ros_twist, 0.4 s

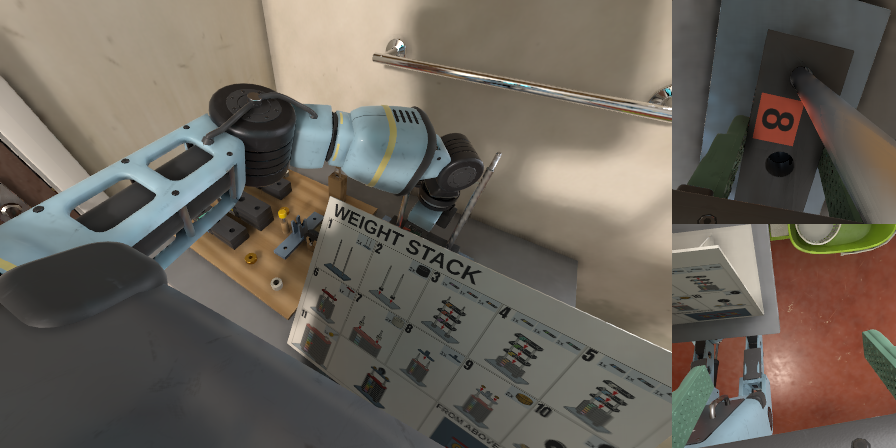R 280 -292 368, -1 0 -100, 0 -100 0, 110. L 583 41 67, 5 8 -100, 98 -17 4, 50. Base. Head 27 48. Camera 173 36 515, 60 30 -74, 45 -89 0

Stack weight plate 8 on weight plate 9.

right_twist: {linear: {x: 0.000, y: 0.000, z: 0.000}, angular: {x: 0.00, y: 0.00, z: 0.00}}
right_gripper: {position: 0.110}
left_twist: {linear: {x: 0.000, y: 0.001, z: -0.008}, angular: {x: 0.00, y: -0.01, z: -0.02}}
left_gripper: {position: 0.068}
cmd_vel: {linear: {x: 0.000, y: 0.000}, angular: {z: 0.000}}
head: {pan: 0.00, tilt: 0.00}
